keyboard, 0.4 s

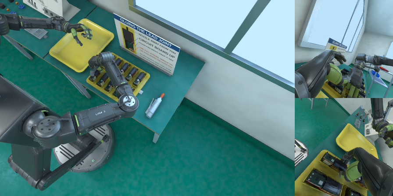R -310 955 558, -1 100 0, -84 -1 54, 27, tips 15 25 124, 24 66 126, 7 66 125, -10 43 56, -22 41 51. L -356 805 667, 50 25 -83, -81 48 -34, 49, tips 15 -15 124, 24 -79 125, 6 -78 125, -10 -40 66, -21 -39 60. Base. Camera 1797, 0 93 36, 100 0 0

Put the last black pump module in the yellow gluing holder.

R> z2 thumb -2 -19 4 index 2 11 2 middle 0 10 3
